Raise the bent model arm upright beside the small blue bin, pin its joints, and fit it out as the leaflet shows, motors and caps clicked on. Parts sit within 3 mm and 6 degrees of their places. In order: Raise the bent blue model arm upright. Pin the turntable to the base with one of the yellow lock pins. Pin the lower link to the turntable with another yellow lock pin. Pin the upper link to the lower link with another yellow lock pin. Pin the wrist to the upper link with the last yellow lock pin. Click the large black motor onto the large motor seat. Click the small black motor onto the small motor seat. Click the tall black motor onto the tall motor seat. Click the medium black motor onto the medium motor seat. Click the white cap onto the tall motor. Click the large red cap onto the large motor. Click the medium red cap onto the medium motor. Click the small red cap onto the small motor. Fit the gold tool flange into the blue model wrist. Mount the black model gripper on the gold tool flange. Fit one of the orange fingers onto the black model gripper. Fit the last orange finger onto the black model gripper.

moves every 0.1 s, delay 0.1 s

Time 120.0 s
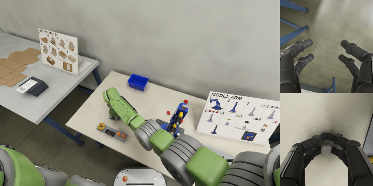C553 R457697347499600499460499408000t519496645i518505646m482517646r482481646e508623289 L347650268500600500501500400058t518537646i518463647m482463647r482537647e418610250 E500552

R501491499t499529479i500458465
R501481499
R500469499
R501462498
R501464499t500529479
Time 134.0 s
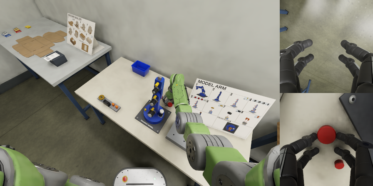C553 R556698379500600501406500467037t518475647i518528647m482525646r482476646e551625302 L346651268500600500501500400058t518537646i518463647m482463647r482537647e418610250 E500552

Rm500496500r500505500
Ri500500499m500496500r500505500
Rm500496500r500505500
Rm500496500r500505500
Rm500496500r500505500
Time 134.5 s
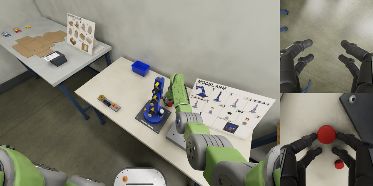C553 R556698379500600500406500467038t518474647i518528646m482519646r482483646e551625302 L346651268500600500501500400058t518537646i518463647m482463647r482537647e417610250 E500552

Ri500501500m500496500r500505500
Rm500496500r500505500
Rm500496500r500505500
Rm500496500r500505500
Rm500496500r500505500
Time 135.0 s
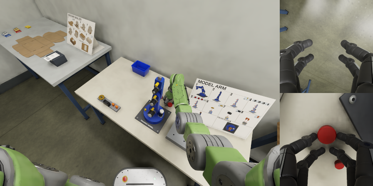C553 R556698379500600501406500467039t518474647i518529646m482513646r482490647e551625302 L346651268500600500501500400058t518537646i518463647m482463647r482537647e417610250 E500552

Rm500496500r500504500
Rm500495500
Rm500495500
Rm500497500
Rt500515496i500481495m500482491r500519490
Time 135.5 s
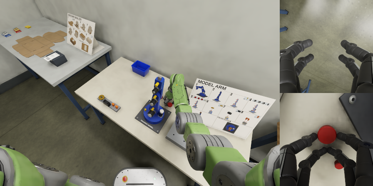C553 R556698379500600501406500467039t518474647i518529646m482508647r482494647e551625302 L346651268500600500501500400058t518537646i518463647m482463647r482537647e417610250 E500552

Rt500528488i500462484m500466476r500536475
Rt500535481i500452473m500457463r500545461
R501498499t500534482m500458465r500543463
R501488499i500452473m500457465r500544463
R501475499500499500500
R501461494503495497500
